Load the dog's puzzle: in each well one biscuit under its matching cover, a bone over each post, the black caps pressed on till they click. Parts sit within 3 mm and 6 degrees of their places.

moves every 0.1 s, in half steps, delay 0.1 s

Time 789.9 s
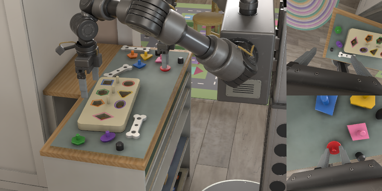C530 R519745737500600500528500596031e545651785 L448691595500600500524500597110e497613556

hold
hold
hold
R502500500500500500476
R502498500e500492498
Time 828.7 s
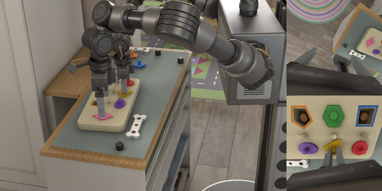C530 R473740673500600500497500600013e495645725 L461691566500600500505500600110e516613537

hold
R500500500
hold
R500500500500502500518
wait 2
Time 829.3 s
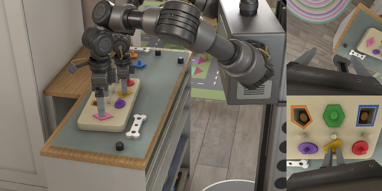C530 R473740673500600500498500600013e495645724 L461691566500600500505500600110e516613537

hold
hold
hold
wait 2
R500472500
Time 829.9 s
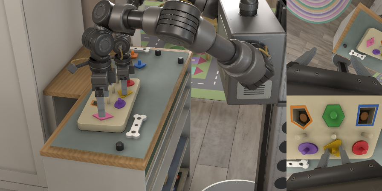C530 R473740673500600500498500600031e495645724 L461690566500600500505500600110e516613537

R502446508
R509440543500498500500
R521460585
R525480615500498498500
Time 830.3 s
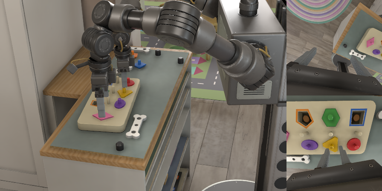C530 R474732677500600500498500600031e497640727 L461691566500600500505500600110e516613537

R528492625500498498500e545490609
R527500621e550494606
R528504619500498500500e555496601
R528506619500498500500e558504598
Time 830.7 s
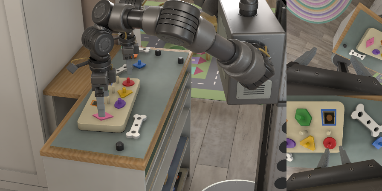C530 R479730701500600500497500600031e506637748 L461691567500600500505500600110e516613537

R527510621500496500500
R527514621
R527516621
R526518617502498500500
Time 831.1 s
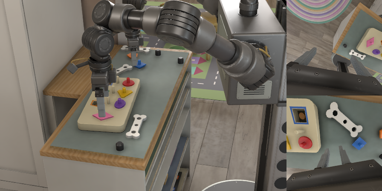C530 R485732724500600499494501600031e518639767 L461690566500600500505500600110e516613537

R527520613
R523522595
R516522574e544516540
R509514543
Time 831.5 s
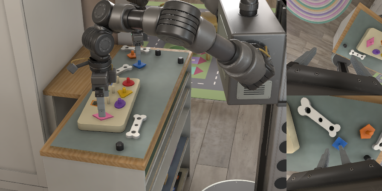C530 R489736744500600500494500600031e530645781 L461690566500600500505500600110e516613537

R503506516
hold
hold
hold
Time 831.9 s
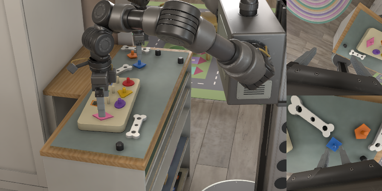C530 R490738748501600500494500600031e533646784 L461691566500600500505500600110e516613537

R500522500500498500500
R500542498
R500548498
R500534500
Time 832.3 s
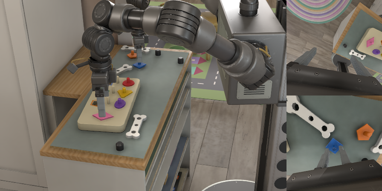C530 R490743748501600500493500600031e532648784 L461690566500600500505500600110e516613537

R500516500
hold
hold
hold
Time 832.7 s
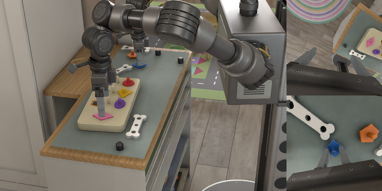C530 R490746748501600500493500600031e531650784 L461690566500600500505500600110e516613537

hold
R500500500500500500476
hold
hold
hold
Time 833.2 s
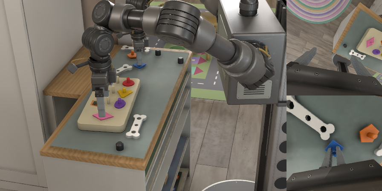C530 R490746748501600500493500600013e531650784 L461690566500600500505500600110e516613537

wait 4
R500478500
R500452498
R494416489500490502500
R487396478500480500500e504438481
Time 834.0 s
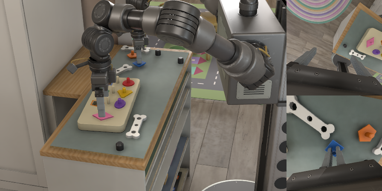C530 R490742748500600500493500600013e532648784 L461691566500600500505500600110e516613537

R467396454500472500500e480430457
R450414431500470498500
R435446410500470500500
R427468401500472500500
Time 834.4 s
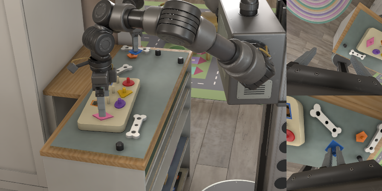C530 R485724740500600500477500597013e529637777 L461690566500600500505500600110e516613537

R426488398500472500500
R426496396500472500500
R425502394500470500500e430494395
R426506398498470502500e437498393
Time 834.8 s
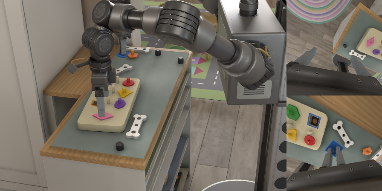C530 R471719721501600500459500591013e515633759 L461690566500600500505500600110e516613537

R432528404498470502500
R441554419498472502500
R461574445500478500500
R477574472500486500500
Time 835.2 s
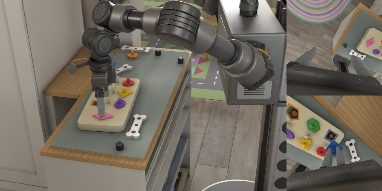C530 R458724702500600500442500581013e503635740 L461691566500600500505500600110e516613537

R494550493500494502500
R500522500
R502502502
hold
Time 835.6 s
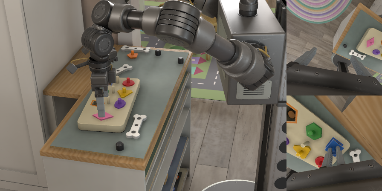C530 R455735698500600500437500577013e499642735 L461691566500600500505500600110e516613537

hold
hold
R500510502500496500500
R500520502500492500500
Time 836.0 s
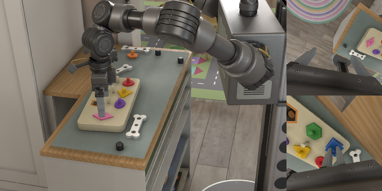C530 R455735698500600500437500577013e499642735 L461691566500600500505500600110e516613537

R500526502
R500520500
R500516500
R500510500
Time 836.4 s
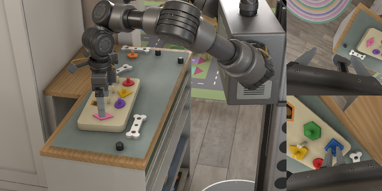C530 R455738698500600500434500575013e498644735 L461691566500600500505500600110e516613537

R500506500
hold
hold
R500502500500498500518
hold
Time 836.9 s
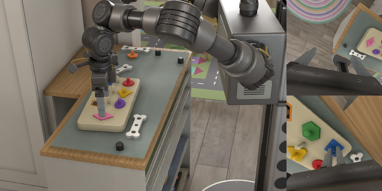C530 R455740698500600500434500575013e498645735 L461690566500600500505500600110e516613537

R500502500498500500500
hold
hold
hold
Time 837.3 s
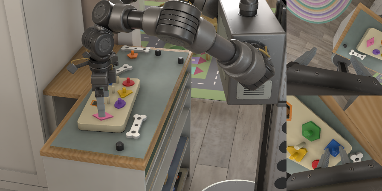C530 R455740698500600500434500575031e498645736 L461691566500600500505500600110e516613537

hold
hold
R500470500
R504444507
R515434542
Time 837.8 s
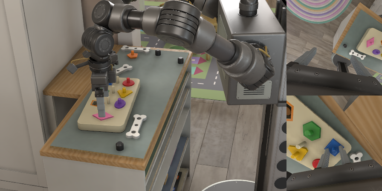C530 R455737698500600499434500575031e498644736 L461691566500600500505500600110e516613537

R533452583
R542474616e551472593
R544490623
R545500621
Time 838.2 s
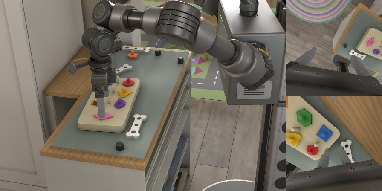C530 R460729714499600500434500575031e505637748 L461690566500600500505500600110e516613537

R545504621
R545508619e561520589
R545512619e562528585
R545516619
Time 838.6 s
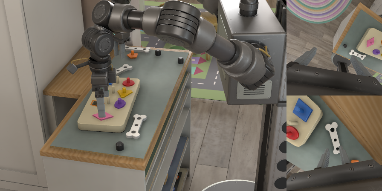C530 R469730737500600499434500575031e517638766 L461691566500600500505500600110e516613537

R543520622
R543522620
R542524614
R537526600
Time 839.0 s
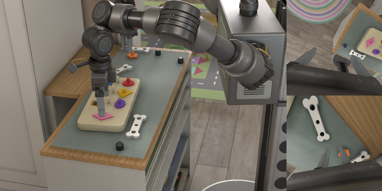C530 R477734761500600499434500575031e530643780 L461690566500600500505500600110e516613537

R530526579
R516516546
R508506517
hold
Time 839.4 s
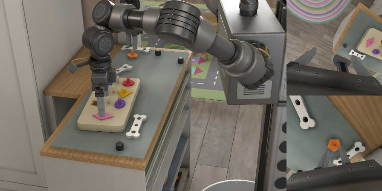C530 R482738774500600499434500575031e538648788 L461690567500600500505500600110e516613537

hold
R500500500
R500512500
R500534500
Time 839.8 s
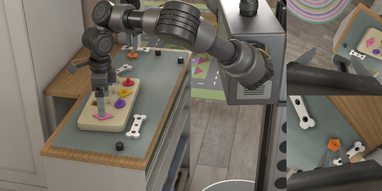C530 R482738774500600500434500575031e538648788 L461690566500600500505500600110e516613537

R500546498e490530502
R500540500e493532504
R500524500e497526505
R500510500500502500500
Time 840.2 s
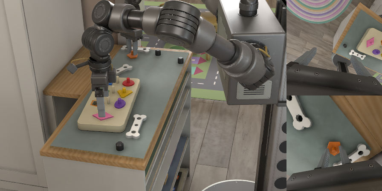C530 R482745774500600500434500575031e537652788 L461691566500600500505500600110e516613537

hold
hold
hold
R500500500500500500476
hold
